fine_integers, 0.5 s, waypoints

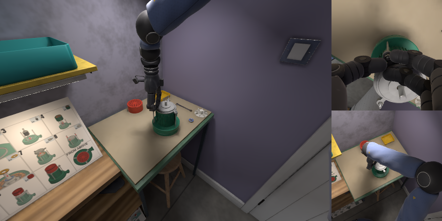R 670 -35 165, 0 -1 -100, 95 -30 0, 0, tips 0 -11 158, 15 13 162, -15 4 157. Base. Head -8 36. Camera 142 -16 534, 80 -12 -59, -15 -99 0
67006,-3467,16505,25261,18603,-60,0,0,-1136,15838,1517,1335,16203,-1517,440,15678,0,0,0,-1467,6325

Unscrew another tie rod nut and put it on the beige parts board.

67040,-3437,16674,25300,18606,-39,0,0,-420,15464,1517,283,15606,-1517,242,15678,16,6,3,-1451,6319
